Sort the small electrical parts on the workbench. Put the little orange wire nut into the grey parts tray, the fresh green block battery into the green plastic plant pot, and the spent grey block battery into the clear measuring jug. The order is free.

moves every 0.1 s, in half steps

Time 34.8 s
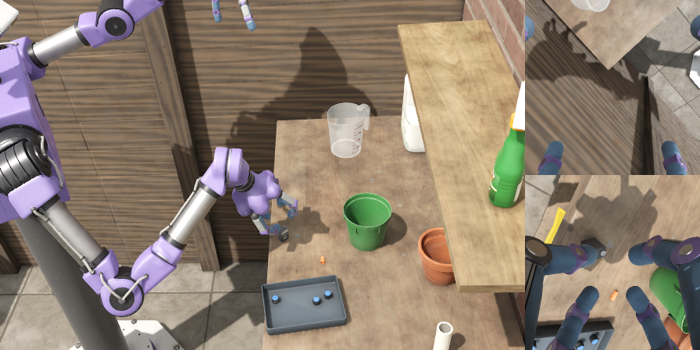C542 R491794534539589523590468470053t500464679i537500678m500537678r463500679 L482690642526597501496502400195t500610679i610500679m500390679r390500679

R522558513
R518552512
R513538509
R510528506
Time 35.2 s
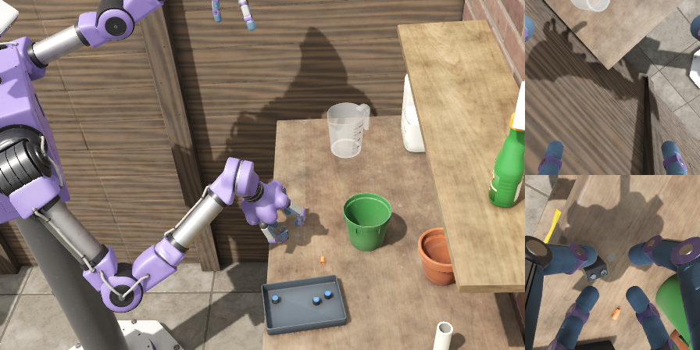C542 R495805537539589523590469470053t500464679i537500678m500537678r463500679 L482690642526597501496502400195t500610679i610500679m500390679r390500679

R507516502
R502510501
hold
hold
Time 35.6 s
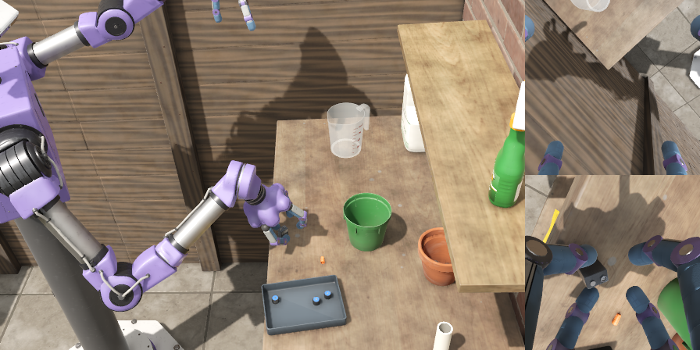C542 R496807537539589523590468470053t500464679i537500678m500537678r463500679 L482690642526597501496502400195t500610679i610500679m500390679r390500679

R500500500
hold
R500500500498500501500t500506500i495500500m500495500r506500500
Rt500512500i489500500m500489500r512500500
R500502500t500512500i489500500m500489500r512500500
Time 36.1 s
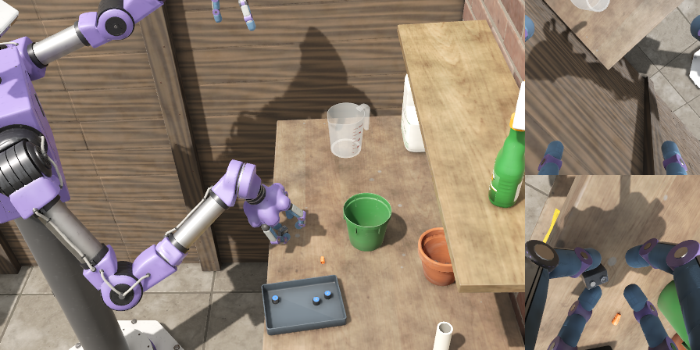C542 R496808537539589522590468470039t500472679i531500679m500530679r470500679 L482690642526597501496502400195t500610679i610500679m500390679r390500679

Rt500512500i488500500m500488500r513500500
R500504500t500505500i488500500m500489500r508500500
Rt500501499i499500499m500499499r502500498
R502504499t500503497i498500497m500498497r506498495
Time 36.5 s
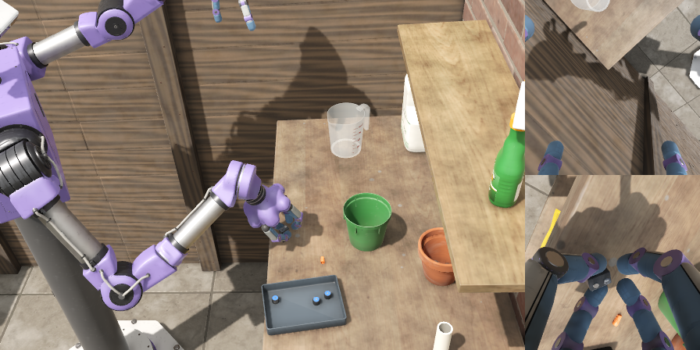C542 R496808537539589522590468470024t500477679i521500678m500521678r476502679 L482690642526597501496502400195t500610679i610500679m500390679r390500679

R502502499t500506496i496500495m500496495r510497494
R500498500t500508496i493500495m500493495r511497494
Ri494500497m500494497r510497495
R500494500t500506497m500497499
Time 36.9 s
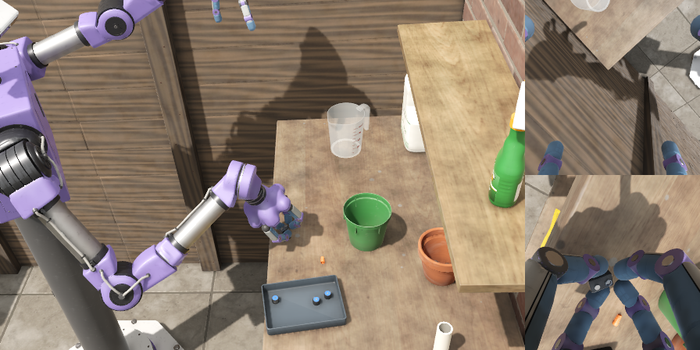C542 R496808537539589522590468470016t500480677i515500673m500515673r478503677 L482690642526597501496502400195t500610679i610500679m500390679r390500679

R498490499i499500500r509494496
R498482499
R495470497
R493458496
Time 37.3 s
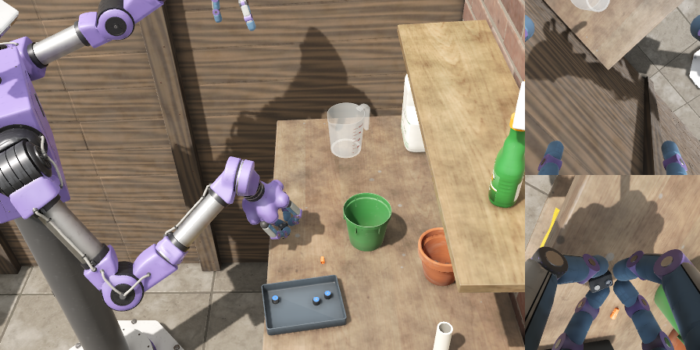C542 R496804537539589522590468470015t500480677i514500673m500515674r478503678 L482690642526597501496502400195t500610679i610500679m500390679r390500679

R493452496
R495456495r509493495
R498474499
hold
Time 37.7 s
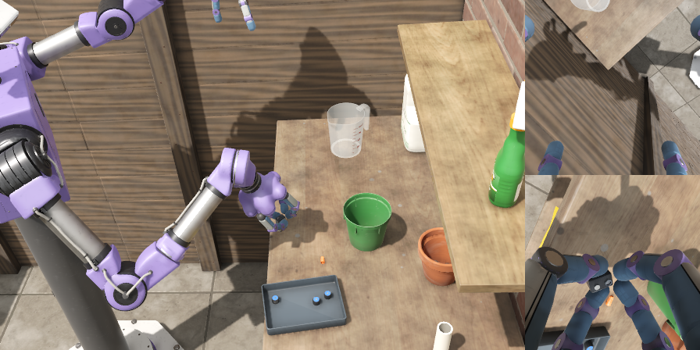C542 R494796536539589522590468470015t500480677i514500673m500515673r478503677 L482690642526597501496502400195t500610679i610500679m500390679r390500679

hold
hold
R512496513503498497500
R525490531505498495500
R538482548507498494500
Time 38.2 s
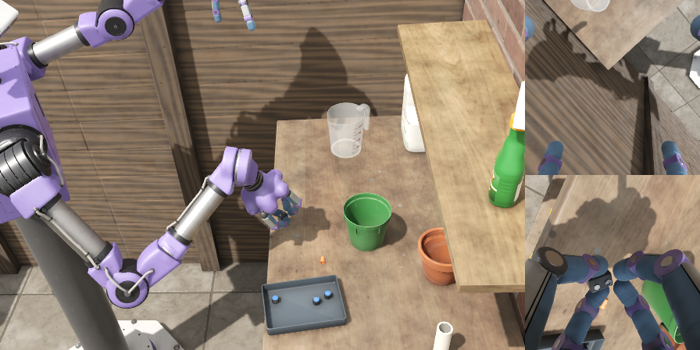C542 R497795539540588524590467471015t500480677i514500673m500515673r478503677 L482690641526597501496502400195t500610679i610500679m500390679r390500679

R548476562507500494500r509492496
R553472573506498492500
R555468581506498490500
R554466585506498492500
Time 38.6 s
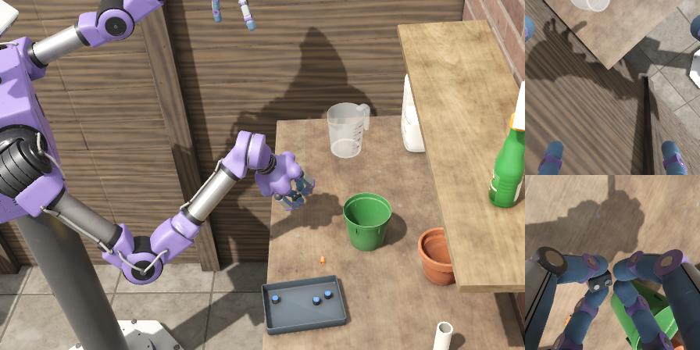C542 R508789553544585529589464470016t500479678i514500673m500515673r478502678 L482690642526597501496502400195t500610679i610500679m500390679r390500679

R552466587506498492500
R552466587506498492500
R552464585504500493500
R552462585502500493500
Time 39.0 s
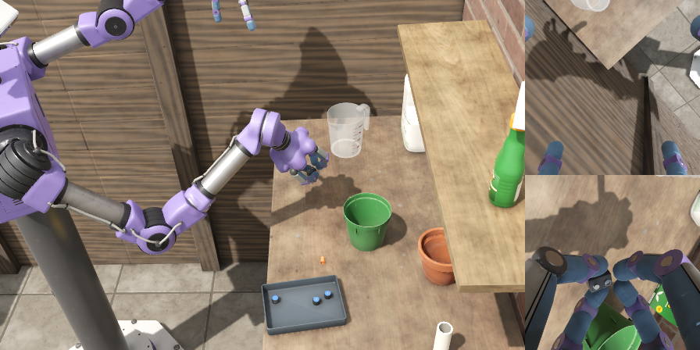C542 R520782572547582533587462470016t500479678i514500673m500515673r478502678 L482690642526597501496502400195t500610679i610500679m500390679r390500679

R552462585502500493500
R552462585502500493500
R550462586502500493500
R550464586500500494500
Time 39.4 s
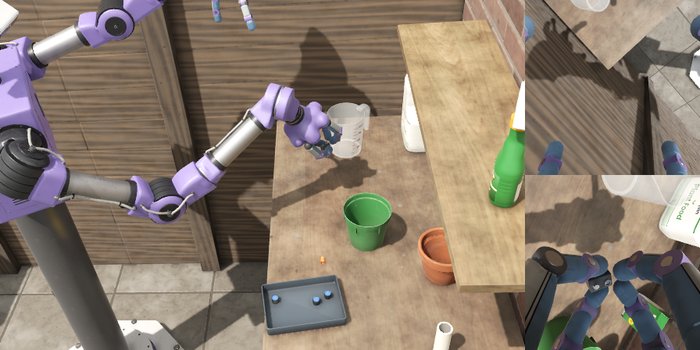C542 R531774590549580534586459470016t500479678i514500673m500515673r478502678 L482690642526597501496502400195t500610679i610500679m500390679r390500679

R548464586502500493500
R547464589502500491500
R545466589504500491500
R541470592505500488500
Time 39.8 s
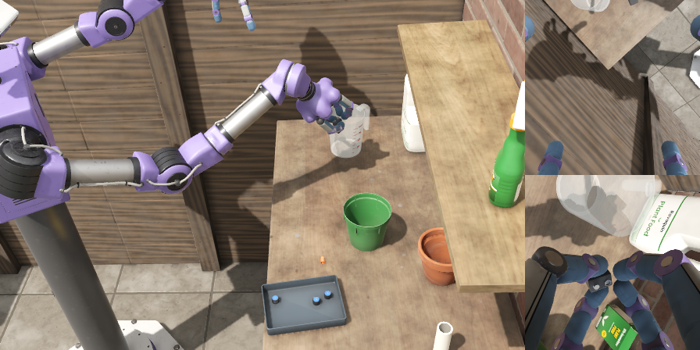C542 R541767609553577535585456470016t500479678i514500673m500515673r478502678 L482690642526597501496502400195t500610679i610500679m500390679r390500679

R537476592507500486500
R528482590507498486500
R522488581509498487500
R515498564510500489500
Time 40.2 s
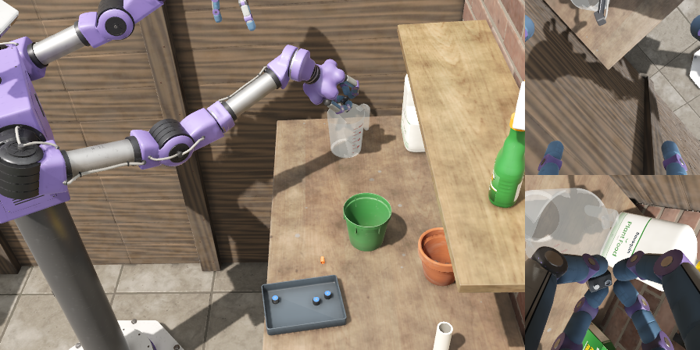C542 R548763627559571539581450469016t500479678i514500673m500515673r478502678 L482690642526597501496502400195t500610679i610500679m500390679r390500679

R511506547506500490500
R505510528504498493500
R503512512
hold
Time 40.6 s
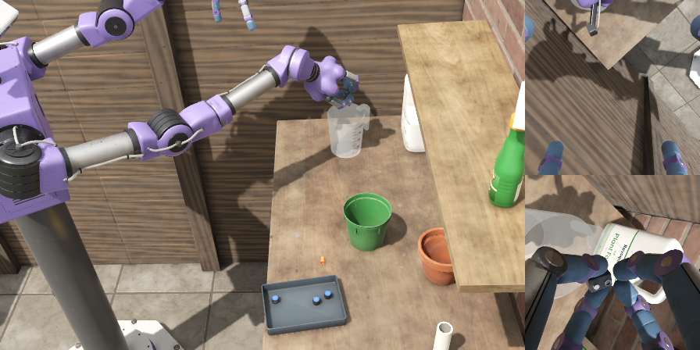C542 R549764634562567542579448468016t500479678i514500673m500515673r478502678 L482690642526597501496502400195t500610679i610500679m500390679r390500679

hold
hold
hold
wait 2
R500518500500502500500
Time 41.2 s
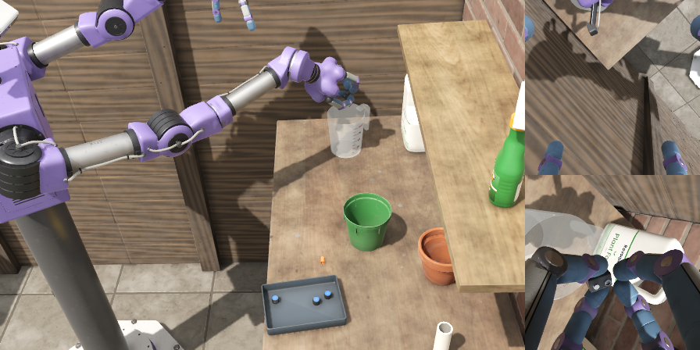C542 R549764634562567542579448467016t500479678i514500673m500515673r478502678 L482690642526597501496502400195t500610679i610500679m500390679r390500679

R502534499
R500548500
R502548499
R500542500
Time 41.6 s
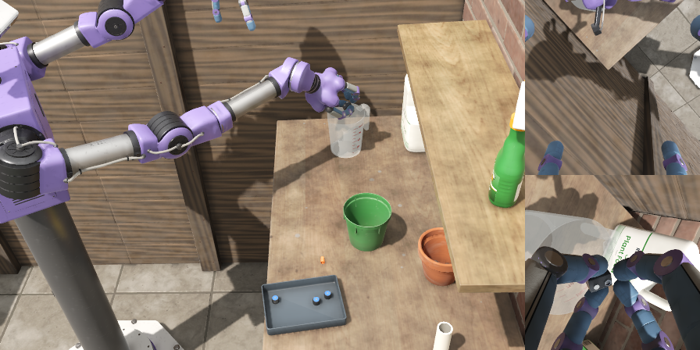C542 R549773634562567541579448467016t500479678i514500673m500515673r478502678 L482690642526597501496502400195t500610679i610500679m500390679r390500679

R500526500
R500514500
R500508500t500504498r508496496
Rt500501499r503498499
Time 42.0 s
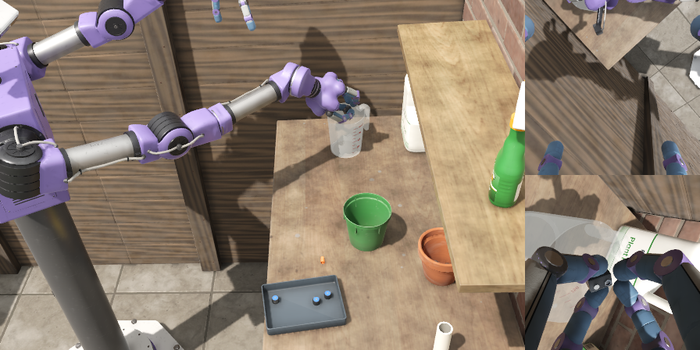C542 R550777634562567541578448467016t500479678i514500673m500515673r478502678 L482690642526597501496502400195t500610679i610500679m500390679r390500679

R500502500t500499500i501500500m500501500r499500500
Rt500497500i504500500m500504500r497500500
Rt500496500i505500501m500505501r495500500
hold
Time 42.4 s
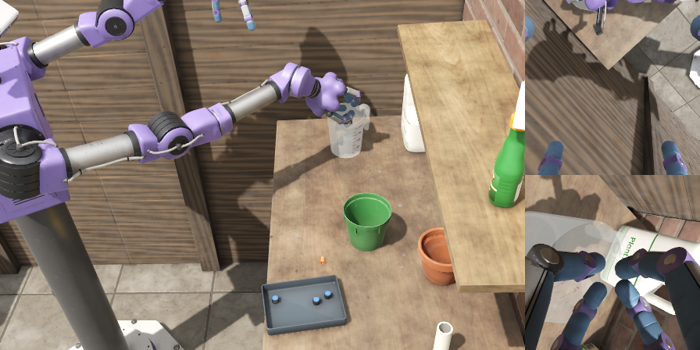C542 R550777634562567541578448467024t500475678i518500674m500518674r474502678 L482690642526597501496502400195t500610679i610500679m500390679r390500679

Rt500497500i503500501m500503501r497499500
Rt500497500i506500503m500506503
Rt500497501i508500504m500508504r498498501
Ri507500504m500507504
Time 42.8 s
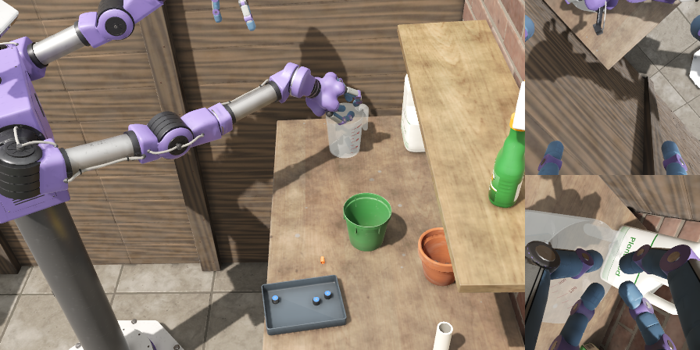C542 R550777634562567541578448467034t500471679i525500677m500525677r471501679 L482690642526597501496502400195t500610679i610500679m500390679r390500679

Ri505500502m500505502
Ri503500501m500503501
hold
hold
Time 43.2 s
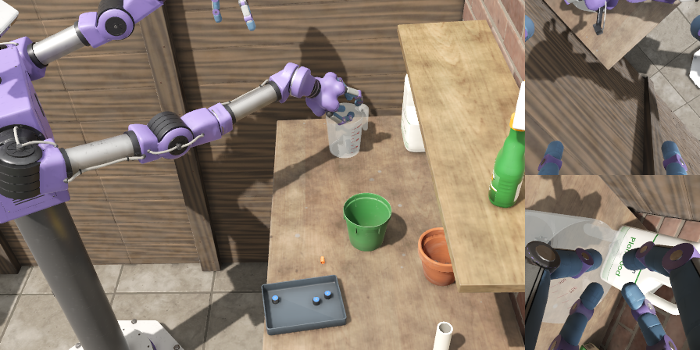C542 R550777634562567541578448467038t500471679i528500679m500529679r471500679 L482690642526597501496502400195t500610679i610500679m500390679r390500679

R500496500
R500480500
R499464498
R497460482497502503500
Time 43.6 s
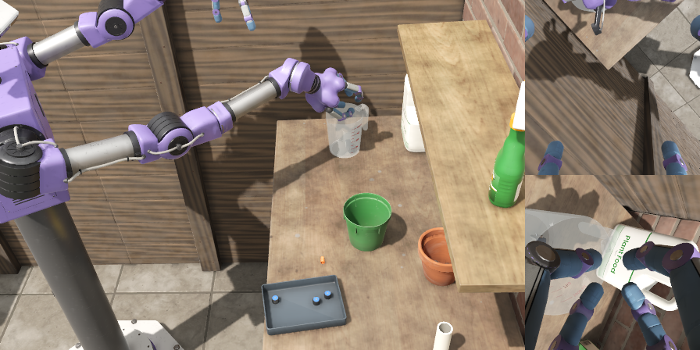C542 R549772634562567541578448467038t500471679i529500679m500529679r471500679 L482690642526597501496502400195t500610679i610500679m500390679r390500679

R492468463494502508500
R487482435492504510500
R482494416491504513500
R479492406490506515500
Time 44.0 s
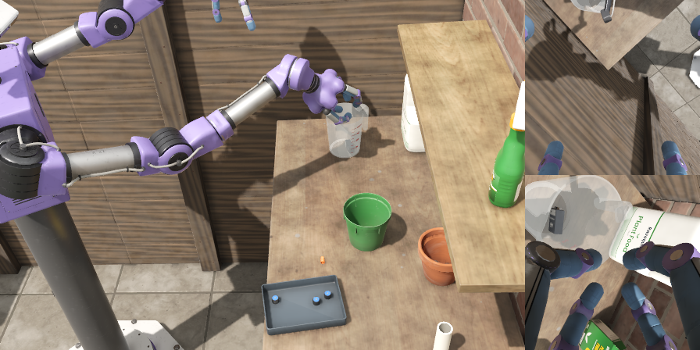C542 R546769619558574535581452467038t500471679i529500679m500529679r471500679 L482690642526597501496502400195t500610679i610500679m500390679r390500679

R480482404490506515500
R480480410492506515500
R481484420491504513500
R486490442492504510500
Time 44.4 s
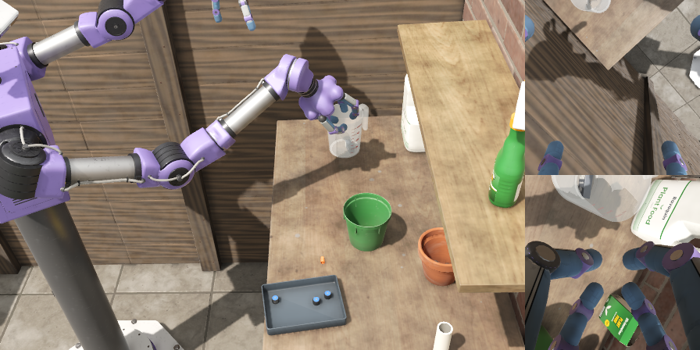C542 R541765601552580529584457467038t500471679i529500679m500529679r471500679 L482690642526597501496502400195t500610679i610500679m500390679r390500679

R492496461
R495498483
hold
hold
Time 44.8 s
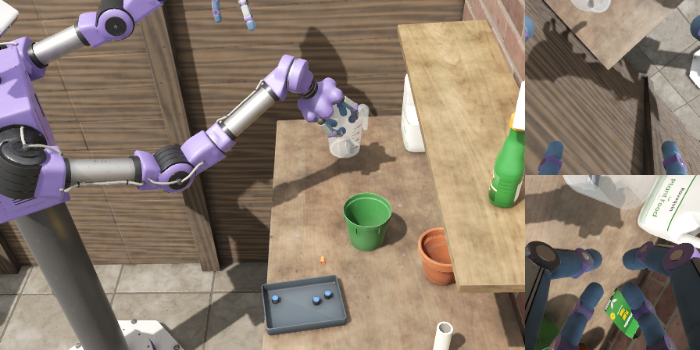C542 R541765598551582528585458467038t500471679i529500679m500529679r471500679 L482690642526597501496502400195t500610679i610500679m500390679r390500679

hold
Ri501500501
Rt500489504i517500505m500512504r483500505
Rt500470507i556500507m500538508r445500507
Rt500443505i594500491m500552506r406500491
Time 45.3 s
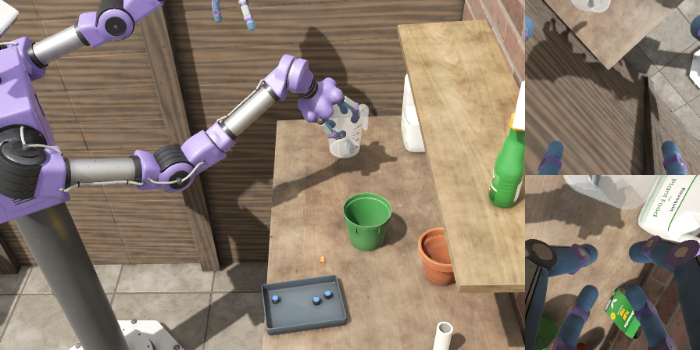C542 R541765598551582527585459467065t500458683i549500685m500542683r451500685 L482690642526597501496502400195t500610679i610500679m500390679r390500679

Rt500437497i592500478m500555500r408500477
Rt500454493i557500477m500545493r442500477
Rt500476494i524500485m500531493
Rt500494498i507500494m500517495r487500489
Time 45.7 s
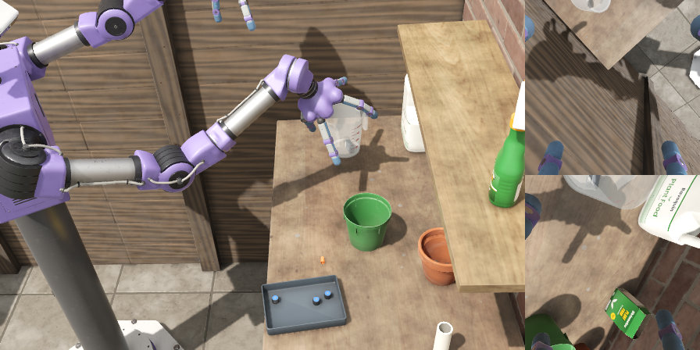C542 R541765598551582527585459467189t500394680i635500667m500602681r363500665 L482690642526597501496502400195t500610679i610500679m500390679r390500679

Rt500496499i508500494
hold
Rt500497499
R499502496t500506500i507500493m500495500
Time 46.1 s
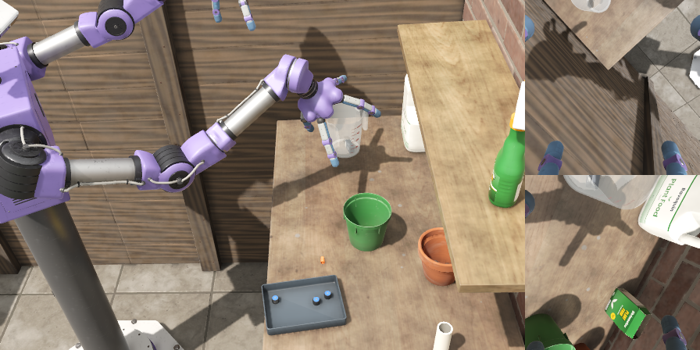C542 R541765598551582527585459467195t500390679i640500663m500609679r355500657 L482690642526597501496502400195t500610679i610500679m500390679r390500679

R495504483497500503500t500513500m500488500
R493508465495502505500
R489514443494504508500t500509499m500490499
R483520428492504510500t500505499m500490499
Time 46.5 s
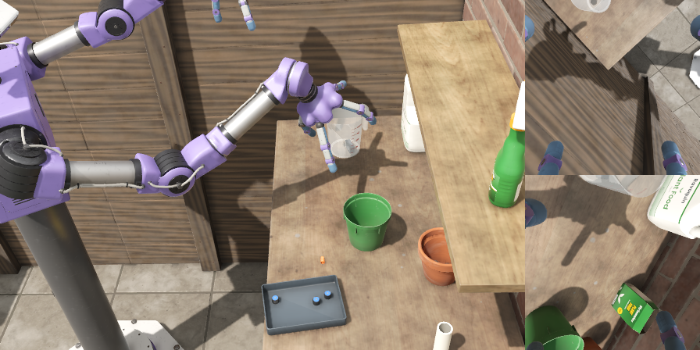C542 R539767591548584524586460467173t500404679i641500662m500596679r354500657 L482690642526597501496502400195t500610679i610500679m500390679r390500679

R478522419490504511500t500505500m500490500
R477524413489506511500t500506500m500489500
R474524410489506511500t500507500m500488500
R472524410489506511500t500508500m500489500
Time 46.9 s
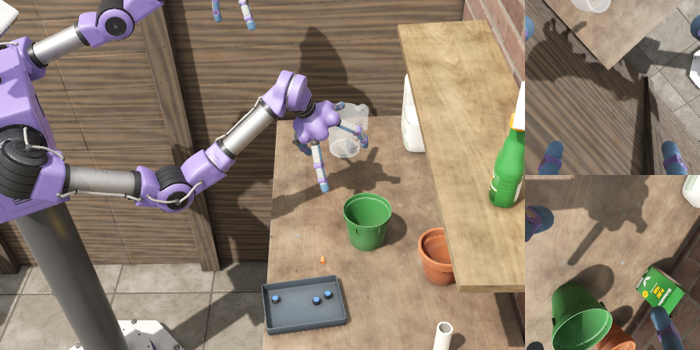C542 R533771573543589517587464466151t500412679i640500662m500583679r354500657 L482690642526597501496502400195t500610679i610500679m500390679r390500679

R470524411489508511500t500508500m500489500
R468524411488508509500t500508500m500488500
R468522411488506509500t500508500m500488500
R465522410488506509500t500508500m500488500
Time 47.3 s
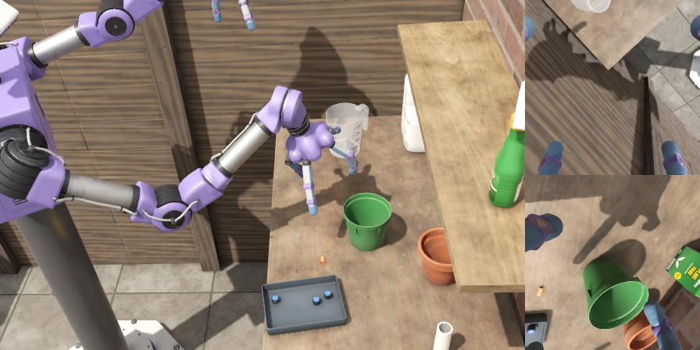C542 R527776556539592509587467465130t500420679i640500662m500570679r354500657 L482690642526597501496502400195t500610679i610500679m500390679r390500679

R466522412488506509500t500508500m500488500
R468526411488506509500t500509500m500488500
R474530412489506511500t500511500m500488500
R482536412489504513500t500512500m500487499
